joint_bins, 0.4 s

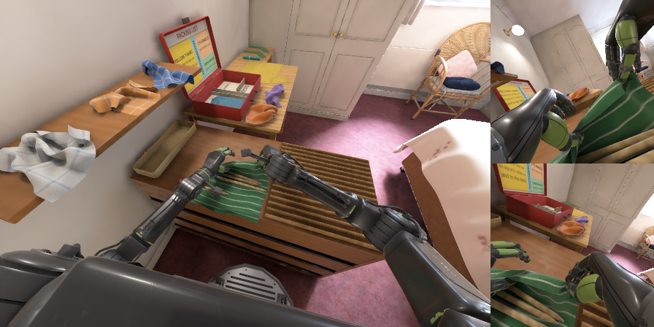R joints 51 17 -71 99 11 -74 86, 530 47 806, 20 32 -93, 98 -10 18, 0, tips 15 45 122, 22 56 125, 4 54 124, -13 52 122, -28 53 110. L joints 3 28 -19 98 19 -7 20, 549 179 765, 66 -35 -66, -68 7 -73, 40, tips 15 -19 124, 21 -74 125, 4 -74 126, -13 -75 122, -28 -77 109. Torso joints 350. Base. Head 12 50. Camera 97 17 1314, 63 13 -77, 21 -98 0

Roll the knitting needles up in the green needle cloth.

128 128 128 128 128 128 128 0 128 128 128 128 128 128 128 128 128 128 128 128 128 128 128 128 132 130 128 130 128 129 89 128 125 128 128 130 128 128 130 128 128 131 128 129 130 128 128 128 128 128 128 128
